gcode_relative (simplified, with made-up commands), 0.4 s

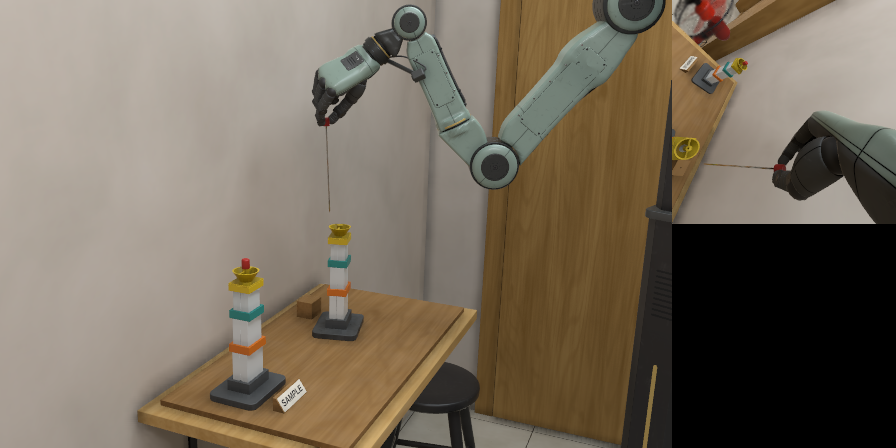R 532 394 486, 58 -8 -81, 10 99 -3, 0, tips 20 43 148, 21 71 149, 8 54 76, -14 51 67. Camera -685 1492 702, 71 -65 -27, -68 -74 1

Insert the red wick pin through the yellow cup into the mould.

G91 G1 X-21.1 Y6.7 Z-2.2 A0.0 B0.0 C0.0 S0.1
